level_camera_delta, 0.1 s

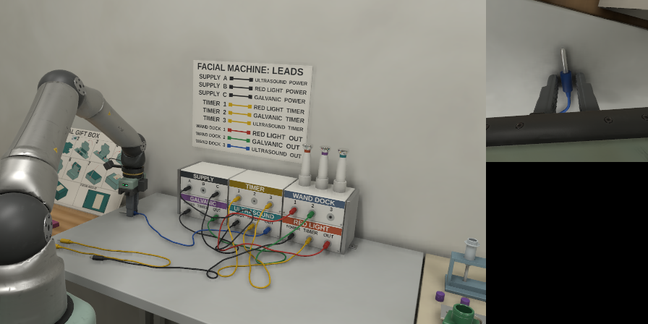R -340 495 1237, -4 100 0, 15 0 99, 23. Base. Camera 509, 1 25 97, 100 -4 0

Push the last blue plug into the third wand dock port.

R501499499502500514500
